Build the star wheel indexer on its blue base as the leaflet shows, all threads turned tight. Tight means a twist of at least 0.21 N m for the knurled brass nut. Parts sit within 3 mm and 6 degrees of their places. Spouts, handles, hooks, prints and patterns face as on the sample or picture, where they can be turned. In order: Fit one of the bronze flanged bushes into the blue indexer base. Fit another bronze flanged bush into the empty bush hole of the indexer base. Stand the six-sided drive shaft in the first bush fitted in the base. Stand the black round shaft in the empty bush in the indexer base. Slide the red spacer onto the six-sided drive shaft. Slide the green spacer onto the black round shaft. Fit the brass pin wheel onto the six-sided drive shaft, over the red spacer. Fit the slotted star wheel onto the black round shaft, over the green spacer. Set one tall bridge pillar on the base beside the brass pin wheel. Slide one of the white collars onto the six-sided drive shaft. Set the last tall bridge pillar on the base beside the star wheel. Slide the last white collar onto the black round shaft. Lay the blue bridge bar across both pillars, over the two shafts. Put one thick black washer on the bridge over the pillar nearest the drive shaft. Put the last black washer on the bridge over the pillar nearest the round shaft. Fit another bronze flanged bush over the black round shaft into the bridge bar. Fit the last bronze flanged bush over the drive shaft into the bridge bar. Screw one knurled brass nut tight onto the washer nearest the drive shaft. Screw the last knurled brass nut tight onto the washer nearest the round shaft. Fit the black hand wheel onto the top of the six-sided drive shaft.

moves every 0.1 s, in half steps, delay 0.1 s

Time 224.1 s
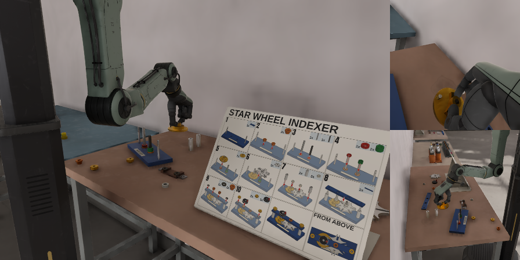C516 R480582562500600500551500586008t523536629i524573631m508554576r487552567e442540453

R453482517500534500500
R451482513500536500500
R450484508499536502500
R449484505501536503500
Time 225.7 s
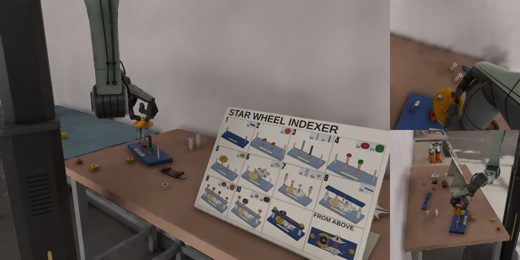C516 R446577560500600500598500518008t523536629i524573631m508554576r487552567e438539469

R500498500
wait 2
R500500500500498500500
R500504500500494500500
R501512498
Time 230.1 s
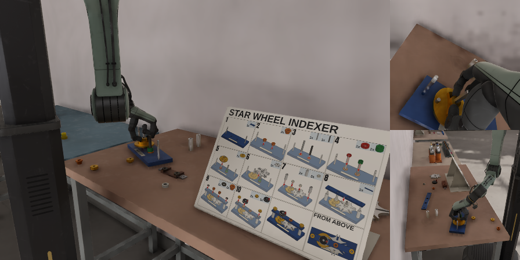C516 R446599560500600500591500541008t522536629i528573631m508554576r487552567e441540460

Ri502500500
Rt500499500i501500500
Rt500499500i501501500
Rt500497499i501503499
Rt500493499i500509499m500499504r500498504
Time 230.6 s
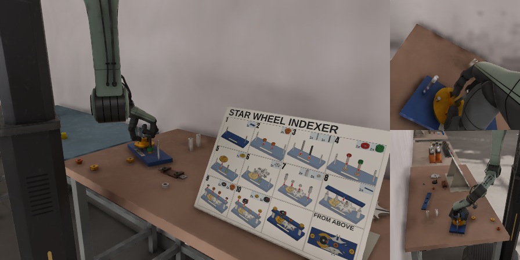C516 R446599560500600500591500541011t522534629i529574632m508554576r487552567e441540460

Rt500494500i497508500m500500507r500497507
Rt500498500i497504500m500500507r500497508
Rt500502500i496500500m500500507r500499507
Rm500499506r500499505
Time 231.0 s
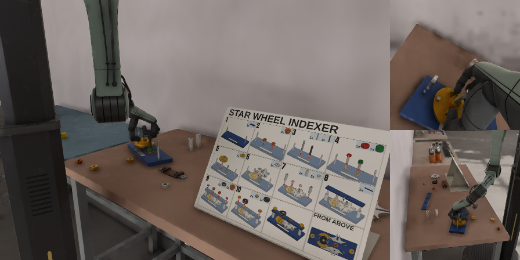C516 R446599560500600500591500541021t522528629i527583631m508554582r487549574e441540460

Rt500502500i497500500m499499505r500500504
hold
Rm500500501
Rt500501500i500498500
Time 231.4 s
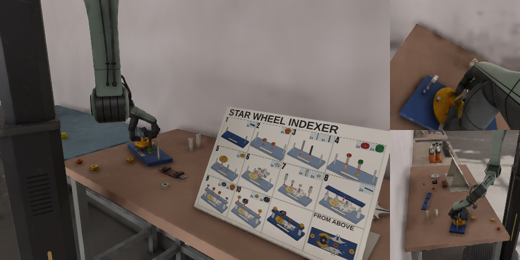C516 R446599560500600500591500541018t522530629i523582631m508552589r487549580e441540460

Rt500504500i501495500
Rt500504500i501495500
Rt500504500i501495500
Ri500495500
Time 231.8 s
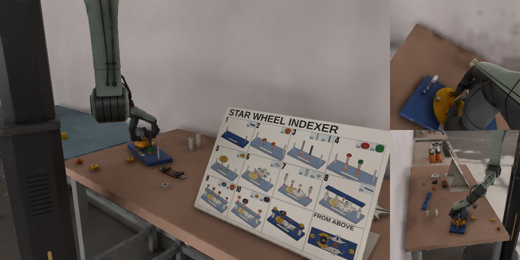C516 R446599560500600500591500541011t522534629i524577631m508552589r487549580e441540460

Rt500497500i500495500
Rt500498499i500499499
Rt500503498i500497498m500500499r500500499
Rt500507498i501494497m500500496r500500496
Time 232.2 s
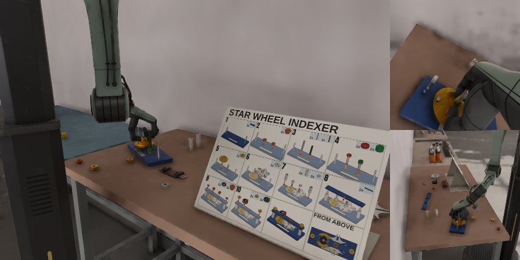C516 R446599560500600500591500541011t522533628i524574630m508552589r487549579e441540460

Rt501508497i502492496
Rm500500496r500500496
R500500500t501508497i502491496m500500496r500500497
Rm500500496r500500497
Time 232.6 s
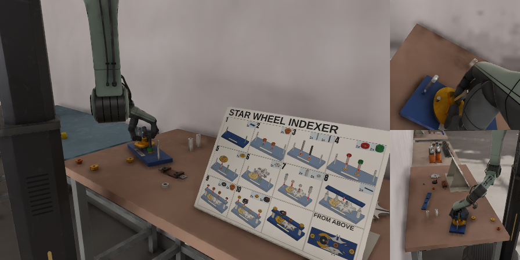C516 R446599560500600500591500541008t523536628i525574630m508553584r487549575e441540460

Rm500500496r500501497
Rm500500496r500501497
hold
R500500500500504500500i501491496m500500497r500501497
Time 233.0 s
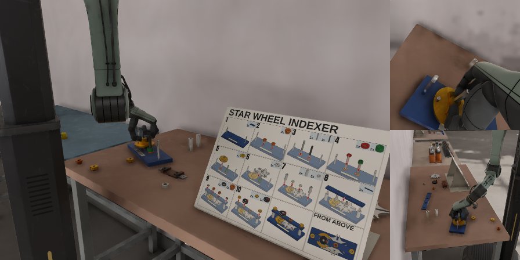C516 R446599560500600500591500541008t523536628i525574630m508553579r487550571e441540460

R500500500500508500500
R500500500500516500500m500501498r500501498
R500500500499522502500
R499500502499522502500
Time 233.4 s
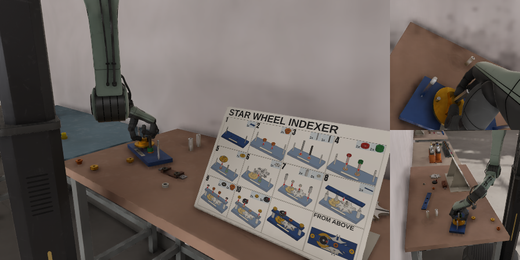C516 R446599560500600500595500533008t523536628i524574630m508553576r487551568e440540462

R500500500500518500500
R500500500498512499500
R500500500498508499500
R500500500500504500500
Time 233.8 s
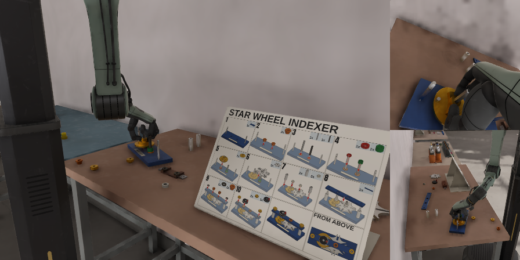C516 R446599560500600500598500521008t522536628i524574630m508554576r487551568e439539466

hold
hold
Rt500504499i500495498
Rt499500500i500499500
Rt500499500i500501500
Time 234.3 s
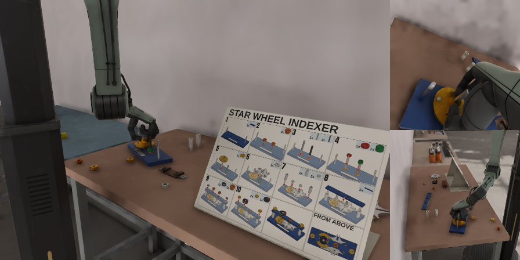C516 R446599560500600500598500520008t522536628i524574631m508554576r487551568e439539467

hold
Rt500499500i500501500
Rt500498500i500501500
Rt501494500i500505499m500500501r500500501
Rt501493501i499507499m500499506r500498505
Rt500497500i499505500m500500507r500499506
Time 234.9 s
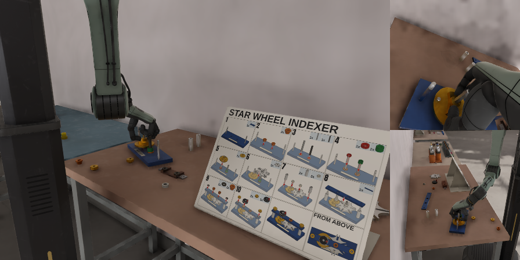C516 R446599560500600500598500520014t522532629i524577631m508554576r487551568e439539467

Rt500501500m500500507r500499507
Rm500500507r500499506
Rm500499506r500499505
hold
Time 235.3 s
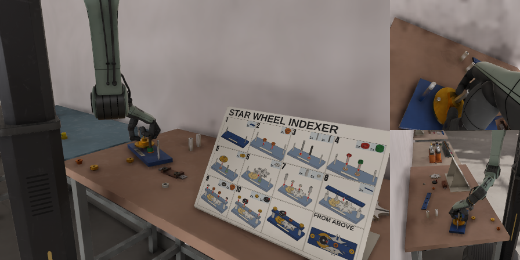C516 R446599560500600500598500520018t522530629i523582630m508553585r487549577e439539467

hold
R500488500t500498500i500502500
R500474500
R500456500
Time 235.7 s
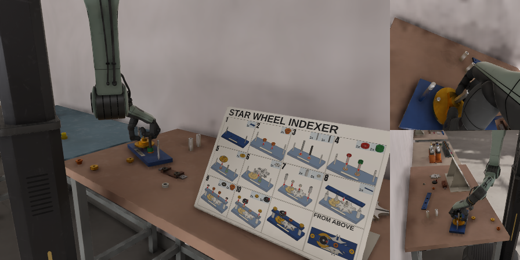C516 R446598560500600500598500520018t522530629i523583631m508552589r487548579e439539467

R500442500
R500442500
R504450498
R519464489500502500500
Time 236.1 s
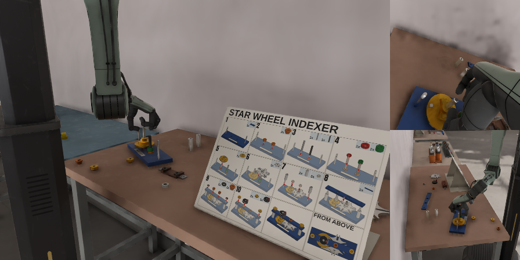C516 R446587560500600500598500520020t522528629i523584631m508552589r487548579e439539467

R536478478500506500500
R556492465498514499500
R573500455498520499500
R583506450500526500500
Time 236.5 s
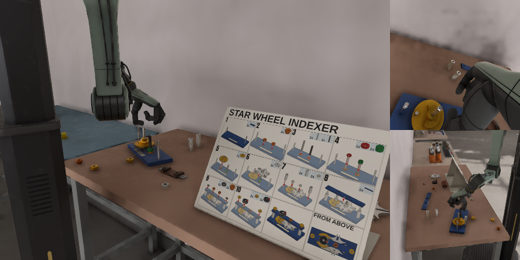C516 R456581555500600500599500513020t522528629i523584631m508552589r487548579e441540462

R587512447500530500500
R588514446498532499500
R588514446499532497500
R588514446499532497500
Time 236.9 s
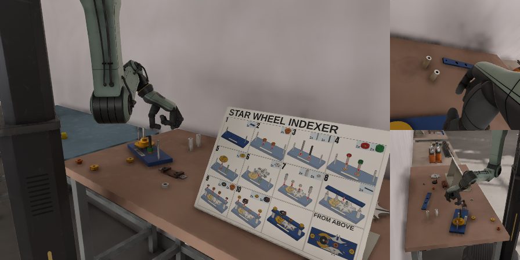C516 R472583544499600500600501493020t522528629i523584631m508552589r487548579e442540457

R590514447499532497500
R589514448499532497500
R589514448499532497500
R589512448499530497500
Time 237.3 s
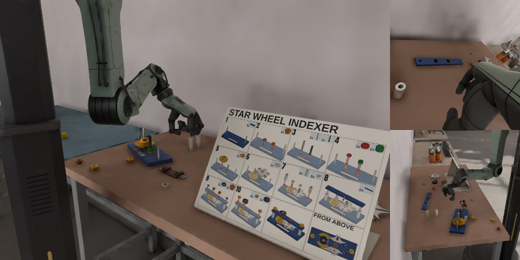C516 R492586532499600500595501470021t522528629i523584631m508552589r487548579e443540454

R589512448498528499500
R592512448498524499500
R592510448499520497500
R592508448499518497500
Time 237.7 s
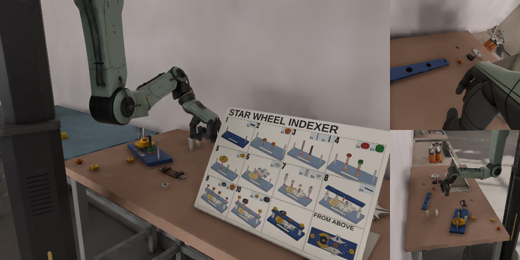C516 R512589521498600500587501451021t522528629i523584631m508552589r487548579e444540457

R590510447499514497500
R591510450499510497500
R591510450499508497500
R591508450499506497500
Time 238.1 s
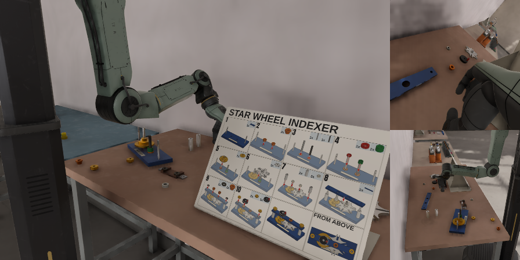C516 R534592508498600500580502441021t522528629i523584631m508552589r487548579e449540461

R592508448499504497500
R585508451498504496500
R577508455498504496500
R565508464499504497500
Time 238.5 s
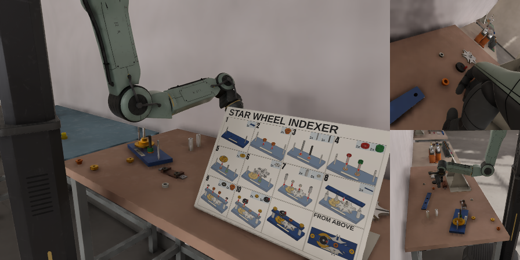C516 R553593496499600500578501438021t522528629i523584631m508552589r487548579e457539464

R552506472499504497500
R535504483499504497500
R521502490
R508500496500502500500
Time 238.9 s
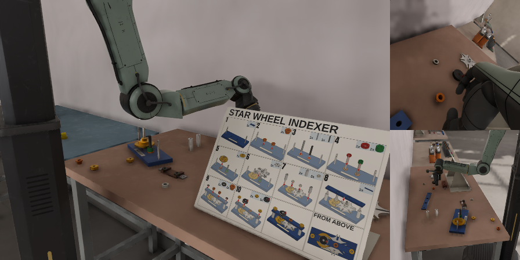C516 R563595491499600500576501435021t522528629i523584631m508552589r487548579e462538465

hold
hold
hold
B504500500
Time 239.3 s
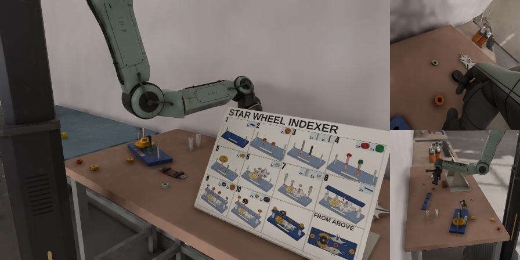C516 R563595490499600500576501435021t522528629i523584631m508552589r487548579e462538465

B515500500
B529500500
B538500500
B539500500
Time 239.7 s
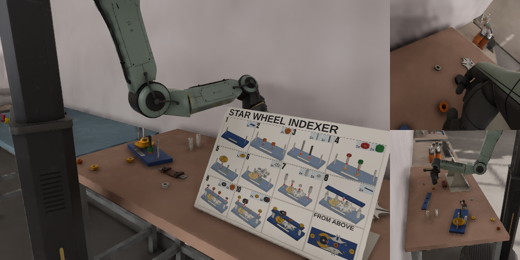C516 R572594495500600500576500435021t522528629i523584631m508552589r487548579e472538470

B532500500
R497498498 B519500500
hold
hold
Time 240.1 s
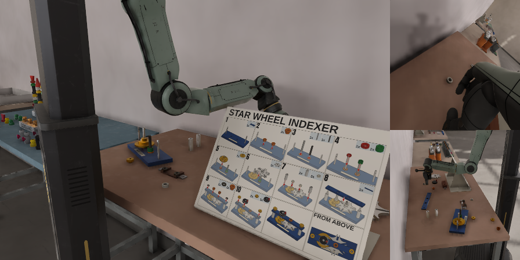C516 R582595501499600500576501435021t522528629i523584631m508552589r487548579e480538475

hold
hold
hold
hold
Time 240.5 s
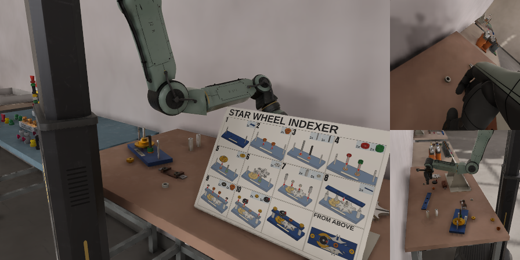C516 R581595500499600500576501435021t522528629i523584631m508552589r487548579e480538475

hold
hold
R503498495501504498500
R512498489499510497500
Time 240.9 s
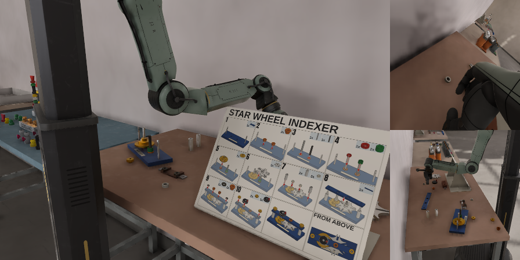C516 R581595500500600500576501435021t522528629i523584631m508552589r487548579e480538475

R525496480498516499500
R539494473500522500500
R557498468500526500500
R571502465500530500500
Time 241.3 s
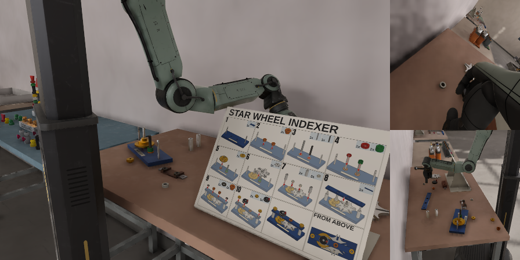C516 R589594494500600500564500423021t522528629i523584631m508552589r487548579e489535478

R577506460500532500500
R576510454500532500500
R568514444500532500500
R557512435498532499500
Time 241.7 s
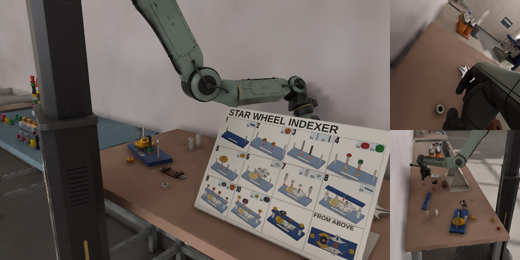C516 R604596486500600501546501411021t522528629i523584631m508552589r487548579e504529481

R542510425498532499500
R529510419498530499500
R516508414498528499500
R507506413500528500500
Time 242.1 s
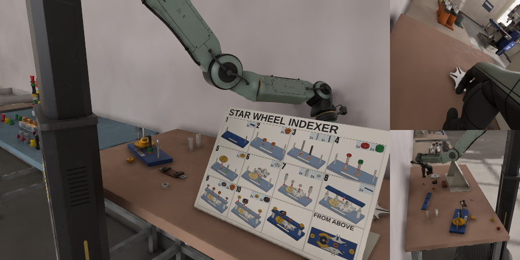C516 R613599466500600500521500402021t522528629i523584631m508552589r487548579e521519477

R498504412500526500500
R494502415498522499500
R491506422498518499500
R494508433500516500500
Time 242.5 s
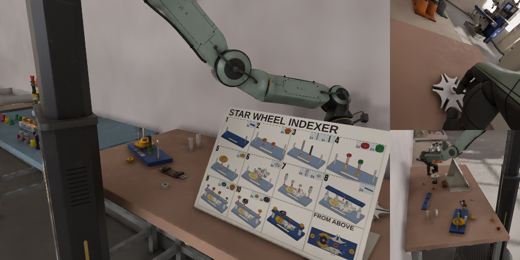C516 R612600449500600500505500400021t522528629i523584631m508552589r487548579e524517472

R495510449500512500500
R501510462498508499500
R502510475
R503506485
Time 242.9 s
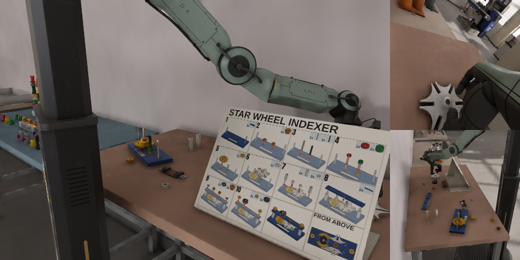C516 R612602439500600500497500400021t522528629i523584631m508552589r487548579e527515467

R502504494
R501500498500502500500
hold
hold
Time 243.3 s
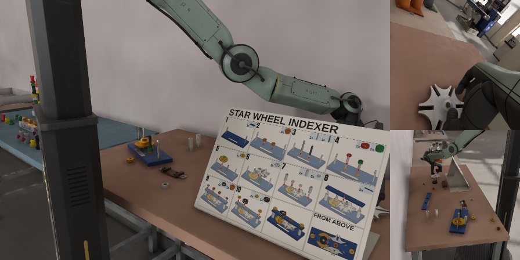C516 R612603437500600500496500400021t522528629i523584631m508552589r487548579e529513466

R501504503500496500500
R503508502500492500500
R505514503500486500500
R505518503500482500500
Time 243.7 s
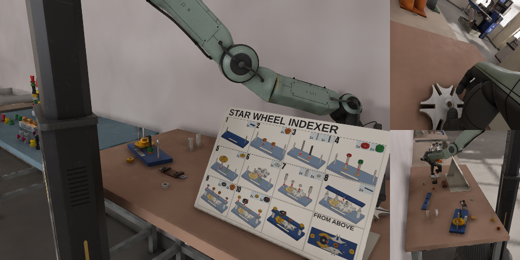C516 R613604438500600500500500400021t522528629i523584631m508552589r487548579e529513466

R503522502500482500500
R504520501500486500500
R502516501500490500500
R500510500500494500500
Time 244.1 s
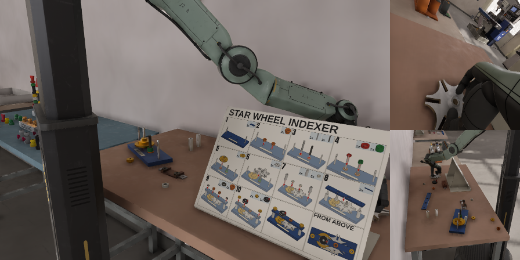C516 R613609438500600500513500401021t522528629i523584631m508552589r487548579e528514466

hold
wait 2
Rt500504500i500497500
R500502500500498500500t500505500i500495501
hold
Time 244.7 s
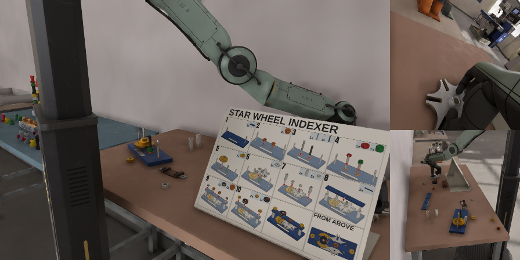C516 R613609438500600500514500401019t522529629i523583630m508552589r487548579e528515466

Ri501496501
Rt500497500i501495500
Ri501495500
Ri500495500
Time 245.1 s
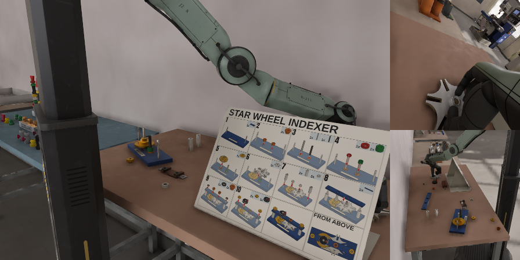C516 R613609438500600500515500401013t522532629i524577630m508552589r487548579e527515466

Ri500496501
Ri500496501
Ri501496501
Ri501495500
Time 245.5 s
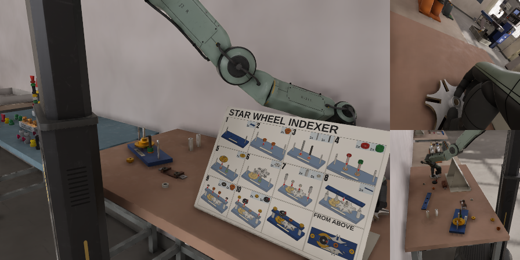C516 R613609438500600500515500401013t522530629i524571631m508552589r487548579e527515466

Ri501495500
Rt500501500i500499500
Rt500506498i500497498m500500499r500500499
Rt501510497i501494496m500500496r500500496
